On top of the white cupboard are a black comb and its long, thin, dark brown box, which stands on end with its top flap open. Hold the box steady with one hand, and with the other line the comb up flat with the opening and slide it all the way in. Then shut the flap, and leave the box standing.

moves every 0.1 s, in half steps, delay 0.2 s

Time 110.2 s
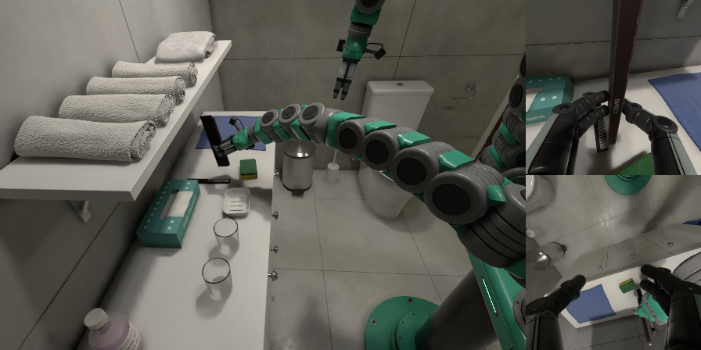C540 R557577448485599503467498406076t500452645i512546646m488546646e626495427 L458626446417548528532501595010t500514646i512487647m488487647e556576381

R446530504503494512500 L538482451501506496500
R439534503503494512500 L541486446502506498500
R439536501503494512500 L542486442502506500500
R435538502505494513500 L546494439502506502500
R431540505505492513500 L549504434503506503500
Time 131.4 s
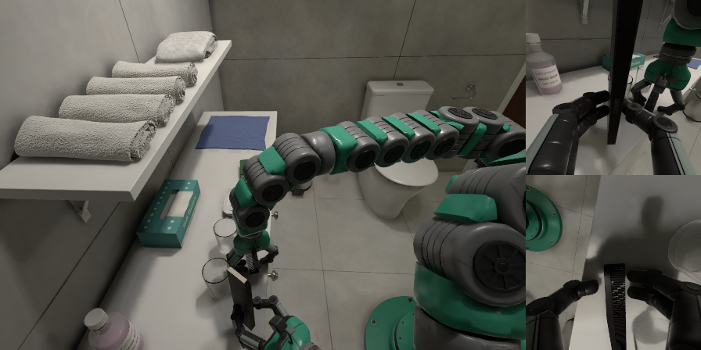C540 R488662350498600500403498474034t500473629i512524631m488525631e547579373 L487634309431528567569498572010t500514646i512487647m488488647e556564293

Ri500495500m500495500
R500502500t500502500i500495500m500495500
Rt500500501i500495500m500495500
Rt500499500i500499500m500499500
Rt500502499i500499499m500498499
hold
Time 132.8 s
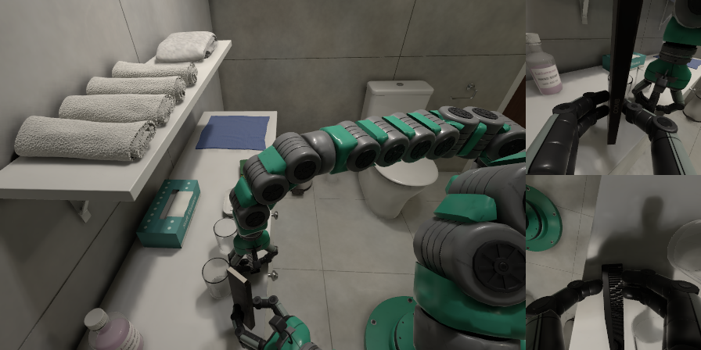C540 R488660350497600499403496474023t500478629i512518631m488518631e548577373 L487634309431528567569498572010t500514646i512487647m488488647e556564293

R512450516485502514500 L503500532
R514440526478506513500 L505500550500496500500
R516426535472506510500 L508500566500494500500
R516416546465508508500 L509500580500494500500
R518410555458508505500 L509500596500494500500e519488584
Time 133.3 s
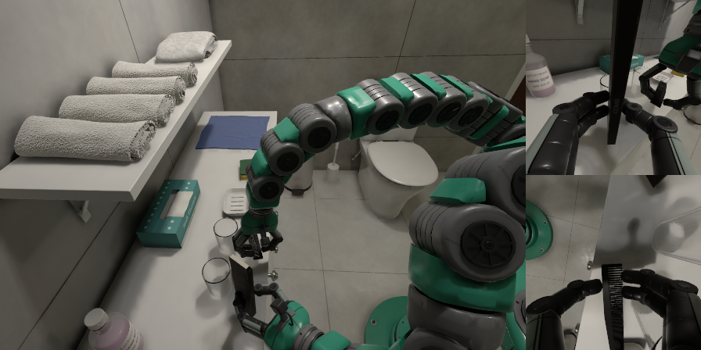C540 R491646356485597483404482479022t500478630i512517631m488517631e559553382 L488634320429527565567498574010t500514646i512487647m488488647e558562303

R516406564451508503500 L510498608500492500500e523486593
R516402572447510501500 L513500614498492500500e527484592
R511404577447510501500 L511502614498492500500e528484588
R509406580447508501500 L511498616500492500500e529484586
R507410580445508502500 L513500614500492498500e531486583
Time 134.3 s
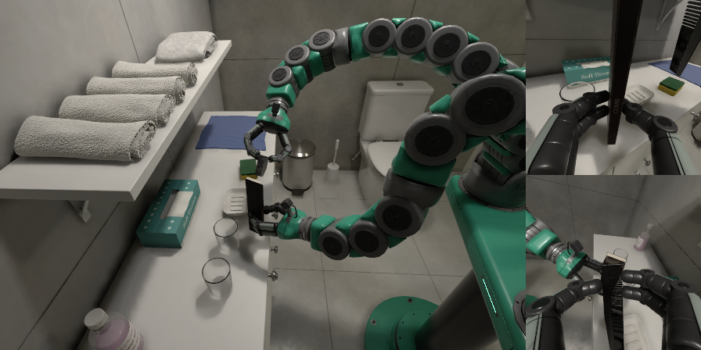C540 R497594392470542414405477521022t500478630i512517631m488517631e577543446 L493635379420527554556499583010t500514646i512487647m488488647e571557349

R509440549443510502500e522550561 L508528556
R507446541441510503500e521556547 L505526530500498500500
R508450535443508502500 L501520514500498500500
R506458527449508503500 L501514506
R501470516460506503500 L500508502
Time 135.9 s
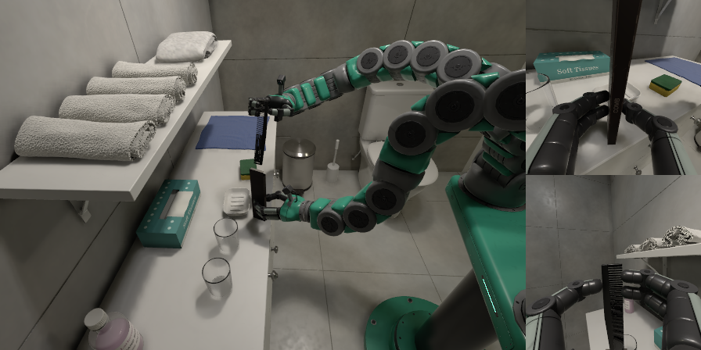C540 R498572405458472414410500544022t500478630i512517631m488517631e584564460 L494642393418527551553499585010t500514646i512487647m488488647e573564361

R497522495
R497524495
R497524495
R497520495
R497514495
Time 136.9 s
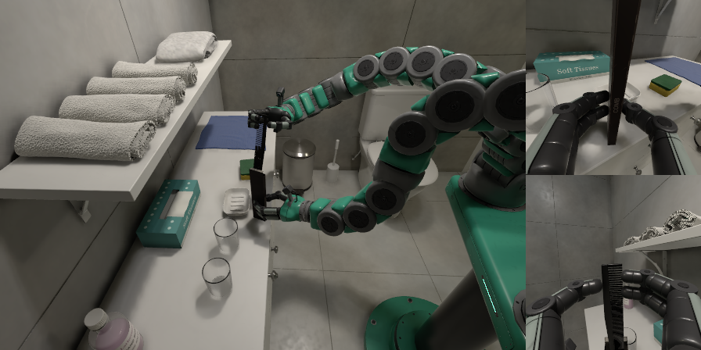C540 R497580403457473414411500545022t500478630i512517631m488517631e582569459 L494642393418527551553499585010t500514646i512487647m488488647e573564361

R493506485511500495500t500505497m500497499
R489514480517500492500
R489524476520500489500
R489534478518500490500
R489546480516502490500
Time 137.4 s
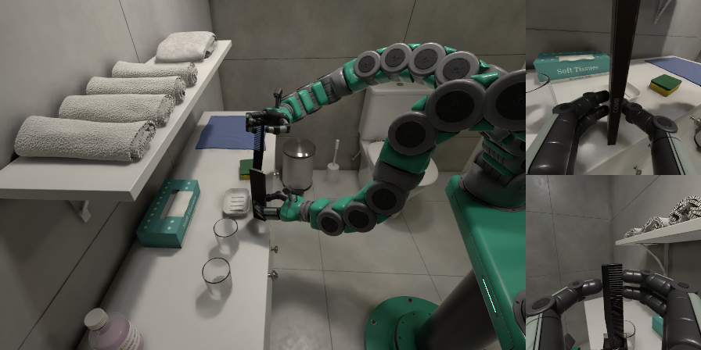C540 R494584399456485411411499545022t500478630i512517631m488517631e581564457 L494642393418527551553499585010t500514646i512487647m488488647e573564361

R491556486514502491500
R494562489511500494500
R496566493
R499564496504500499500
R500552498
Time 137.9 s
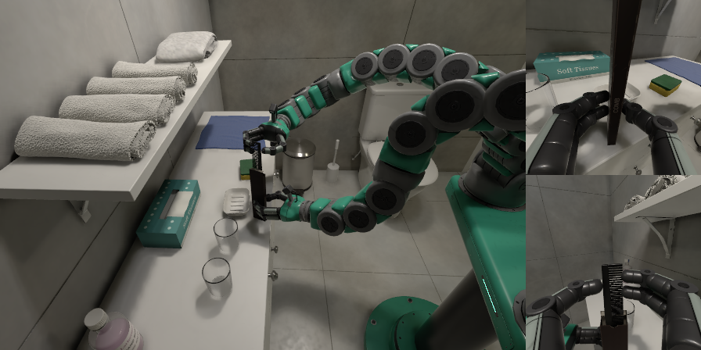C540 R492597395455498411411500545022t500478630i512518631m488518631e578565455 L494642393418527551553499585010t500514646i512487647m488488647e573564361

R498538498502500500500t500504498i500497499m500498499
R500520500t500501500i500499500m500499500
R500506500t500499500i500501500m500501500
Rt500498500i500502500m500502500
Rt500497500i500503500m500503500
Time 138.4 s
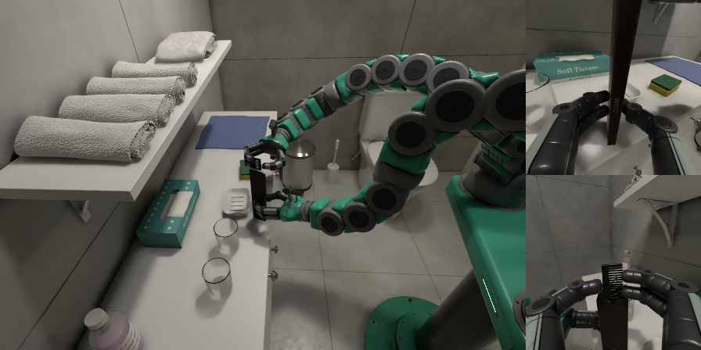C540 R492608395455499411411499545023t500478630i512518631m488518632e576573454 L494642393418527551553499585010t500514646i512487647m488488647e573564361

Rt500494500i500508500m500508500
Rt500496500i500507499m500507499
Rt500498500
hold
hold
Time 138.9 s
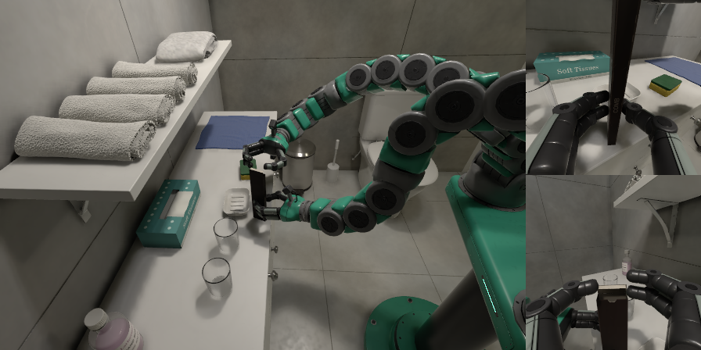C540 R492608395455499411411499545035t500473630i512525631m488525631e576572454 L494642393418527551553499585010t500514646i512487647m488488647e573564361

hold
hold
R507490494
R514482489502502498500
R514478481
R506480472
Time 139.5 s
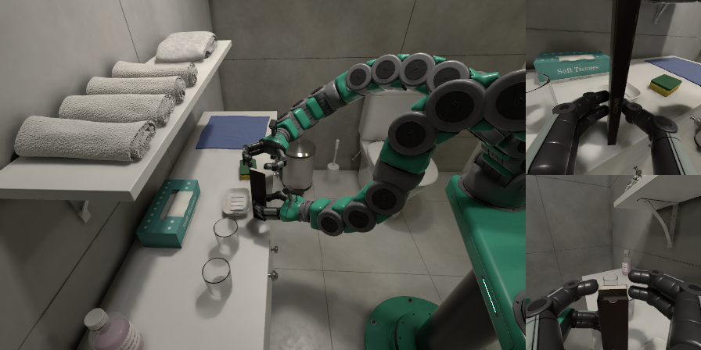C540 R493607394455499411411499545036t500473630i512526630m488526631e577570454 L494642393418527551553499585010t500514646i512487647m488488647e573564361

R493490467
R484502465
R486516472
R493524487
R501518506
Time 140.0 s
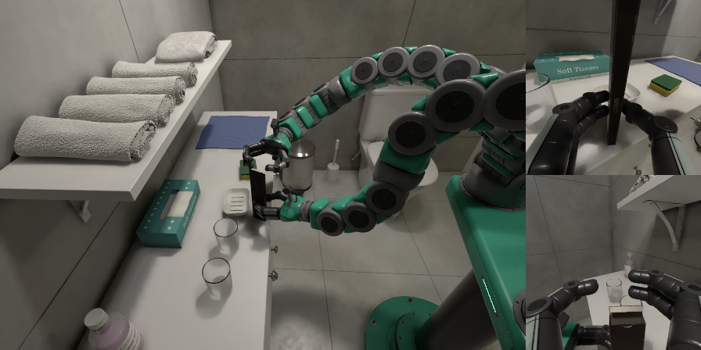C540 R493604386455500411411500545036t500473630i512526630m488526631e576569449 L494642393418527551553499585010t500514646i512487647m488488647e573564361

R508508519
R511504524
R513506520
R509508514
R506508511
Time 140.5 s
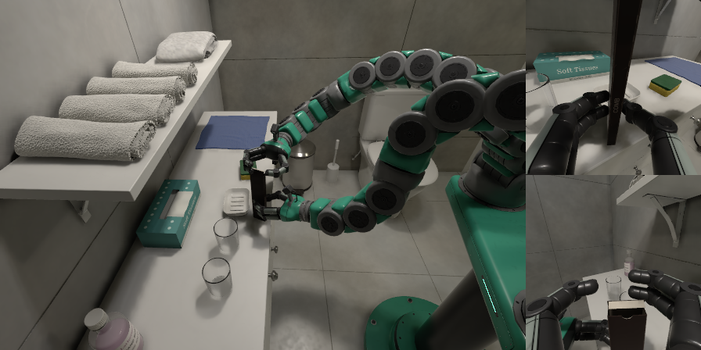C540 R494608389454500411411500546036t500473630i512526630m488526631e577571452 L494642393418527551553499585010t500514646i512487647m488488647e573564361

hold
R501498504
R503482505
R507466515
R520464536
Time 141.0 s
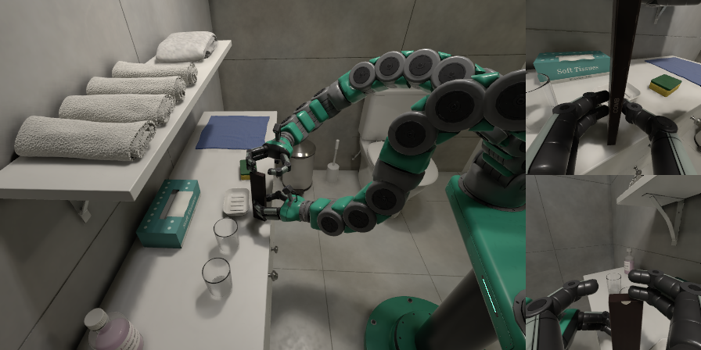C540 R495609391454500411411500546036t500473630i512526630m488526631e578570454 L494642393418527551553499585010t500514646i512487647m488488647e573564361

R531470557
R532476563
R528484551
R517492531
hold
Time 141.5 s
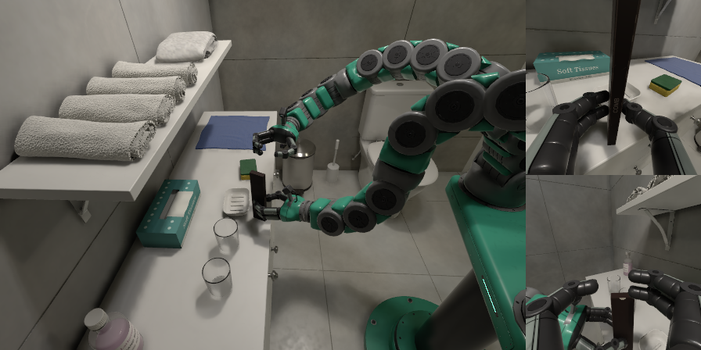C540 R501601403454500411411500546036t500473630i512526630m488526631e587565464 L494642393418527551553499585010t500514646i512487647m488488647e573564361

hold
hold
R507488515502504498500 L498492500
R517474531505510495500 L497480503
R527458549507516494500 L492466512500498500500
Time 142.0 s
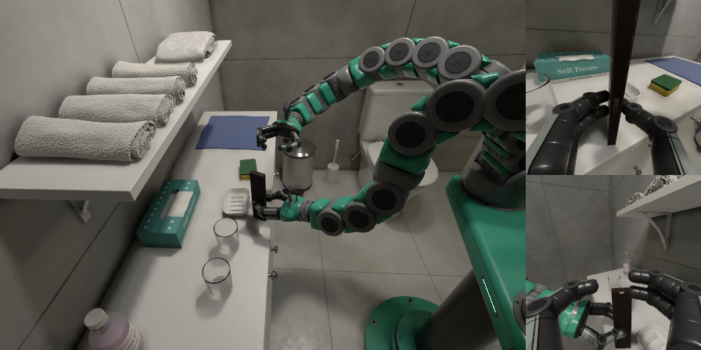C540 R503600406454501411411500546036t500473630i512526630m488526631e589563465 L494642392418527551553499585010t500514646i512487647m488488647e573563361

R534448560508518492500 L485456524500496500500
R537438574510522492500 L471452543500494500500
R542436579512524489500 L458460560500492500500
R544432580512526489500e593414514 L447472577500490500500e503500553
R542434581512524491500e587416505 L438482591500488500500
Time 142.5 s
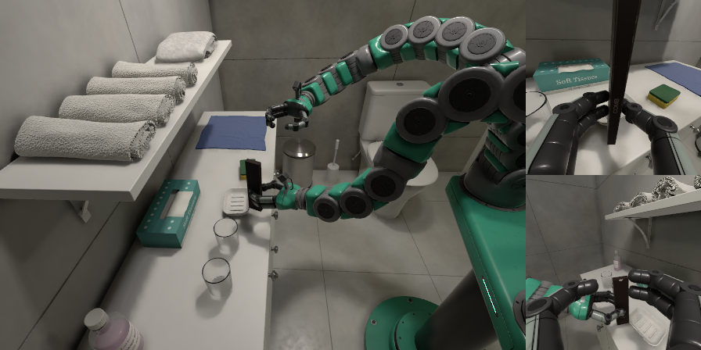C540 R509588420442509419419502559036t500473630i512526630m488526631e605551472 L490633398417528549550499586010t500514646i512487647m488487647e575557362

R541440573510522492500 L435494596498486500500
R535444568510520492500 L436502598498486500500
R527454556508516492500 L436502600500488500500
R519468539505512495500 L436504600502488500500
R510482518 L437504596502488502500
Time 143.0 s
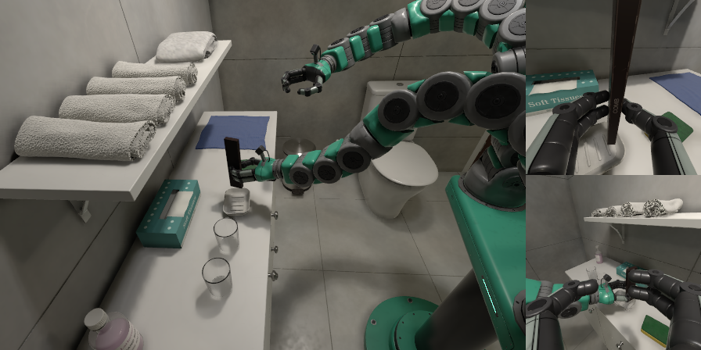C540 R520572441427523436434500575036t500473630i512526630m488526631e628530474 L473629421412528539540500591010t500514646i512487647m488487647e572561378

R503494505500502500500 L440510591500490502500
R500500500 L447520577500492500500
L455524565500492500500
L460524558498492502500
L464528549498492502500
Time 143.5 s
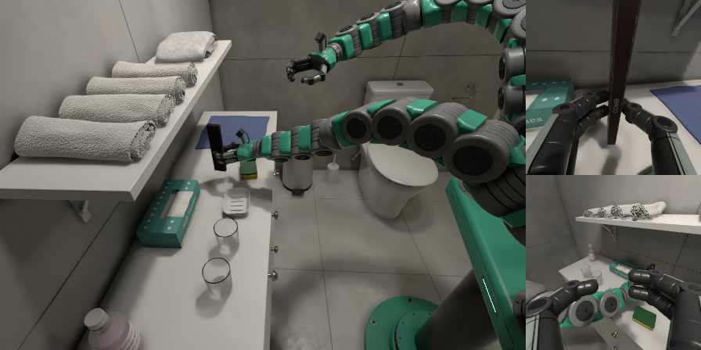C540 R522567447423526441439500579036t500473630i512526630m488526631e633525473 L454632447409529529530499595010t500514646i512487647m488487647e558580393

L468530542500494502500
L475532536500496502500
L483532524
L490528512500498502500
L497516507
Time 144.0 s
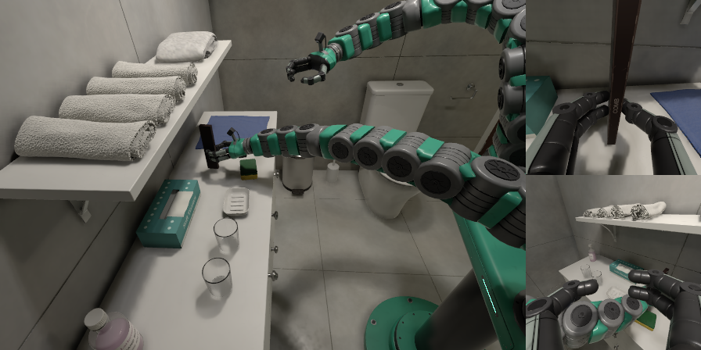C540 R523567447423526441439500579036t500473630i512526630m488526631e633525473 L446639459407529524525499597010t500514646i512487647m488487647e555601402

L498514500
hold
L500504500
hold
hold
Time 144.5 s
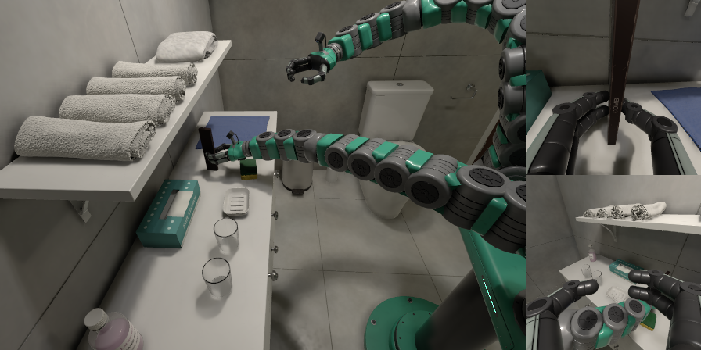C540 R522567447423526441439500579036t500473630i512526630m488526631e633525473 L445642460407528523524499597010t500514646i512487647m488487647e555605403

Lt500496498i500504499m500503499
Lt500499500i500501500m500501500
Lt500501500i500499500m500499500
Lt500501500i500498500m500498500
Lt500502500i500498500m500498500
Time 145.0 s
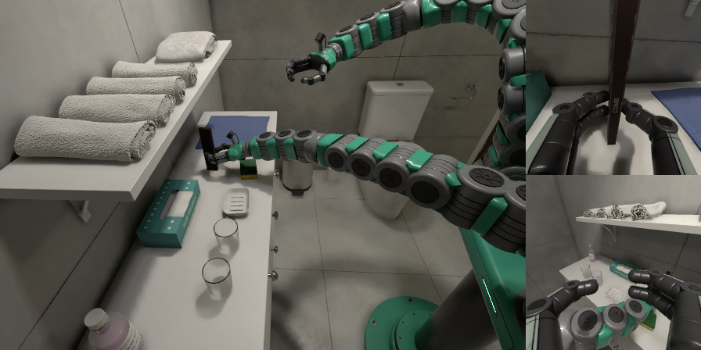C540 R522567447423526441439500579036t500473630i512526630m488526631e633525473 L445642460407528523524499597012t500515646i512486647m488487647e555605403

Lt500503500i500497500m500497500
Lt500507500i500493500m500493500
Lt500510500i500489500m500489500
hold
hold
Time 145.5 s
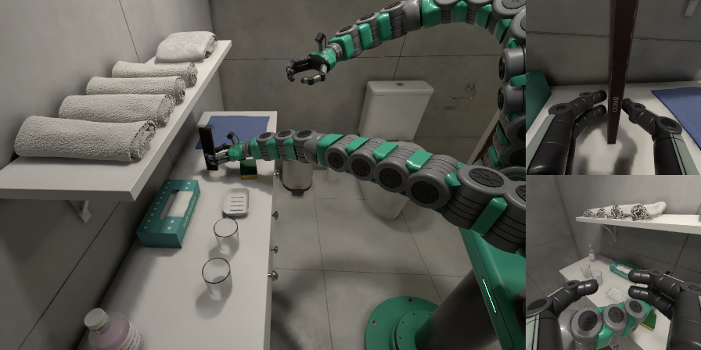C540 R522567447423526441439500579036t500473630i512526630m488526631e633525473 L445643460407528523524499597026t500523646i512479647m488479647e555605403

Li500498499
hold
L504498499
L514496497
L527490494
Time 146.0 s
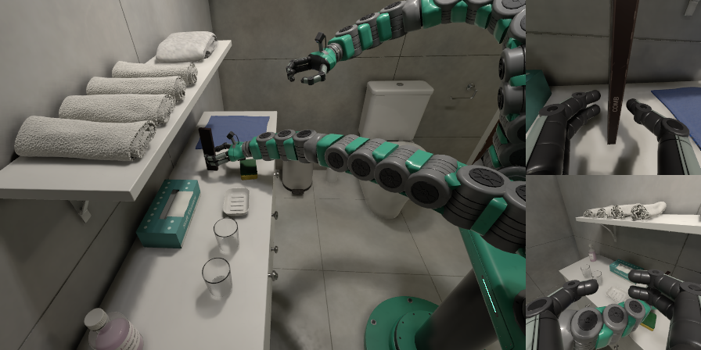C540 R522567447423526441439500579036t500473630i512526630m488526631e633525473 L445642460407528523524499597036t500527646i512474646m488474647e556605403

L543478491
L552468484
L560458485
L560448485
L548454485
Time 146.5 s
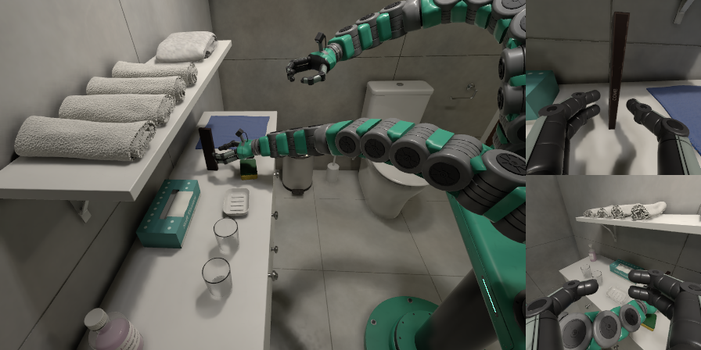C540 R522567447424526441439500579036t500473630i512526630m488526631e633525473 L457636457407527524525499597036t500527646i512474646m488474647e563587402

L532468487
L517484494
L504496499
hold
hold
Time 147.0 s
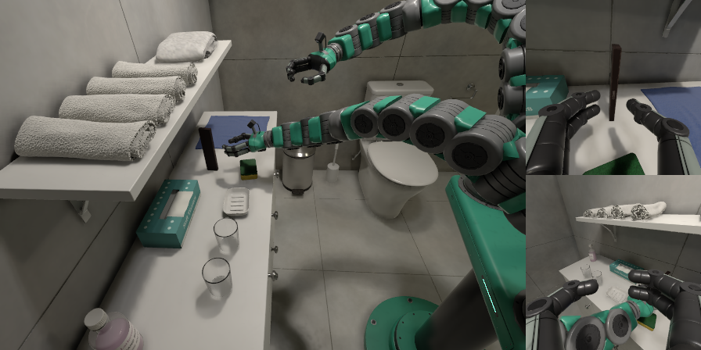C540 R522567447423526441439500579036t500473630i512526630m488526631e633525473 L465629455407528524524499597036t500527646i512474646m488474647e568576401

hold
hold
hold
hold
hold
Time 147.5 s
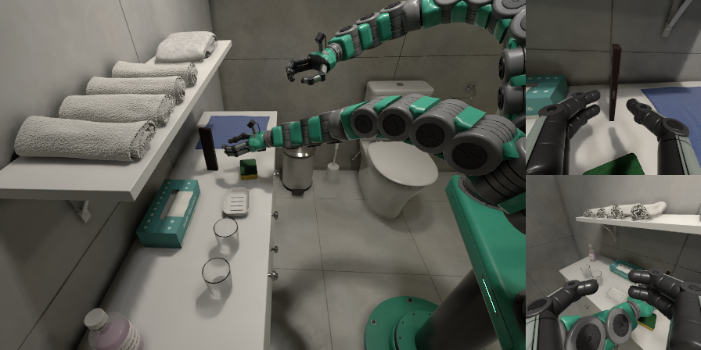C540 R522567447423526441439500579036t500473630i512526630m488526631e633525473 L465629455407528523524499597036t500527646i512474646m488474647e568576401

hold
hold
hold
hold
hold
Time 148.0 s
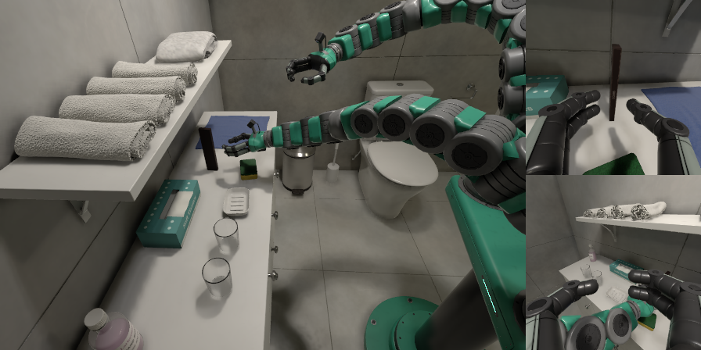C540 R522567447423526441439500579036t500473630i512526630m488526631e633525473 L465629455407528523524499597036t500527646i512474646m488474647e568576401

done
